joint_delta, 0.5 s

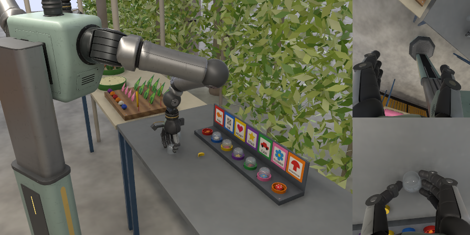R joints 66 55 -100 116 -65 -25 86, 377 -246 31, 1 4 -100, 50 86 4, 39, tips 0 -27 144, 23 24 146, 0 29 147, -23 25 146. L joints 165 58 -120 143 -83 51 -101, 300 262 460, -1 -1 -100, 1 -100 1, 126, tips 0 76 145, 23 -74 147, 0 -74 147, -23 -74 147. Torso joints 845. Base. Camera -659 -998 780, 74 52 -43, 57 -82 -2

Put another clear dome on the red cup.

R566513538522422567532484t500507499i500496500m500490498r500496500 L499500500500500499500500 B500500500
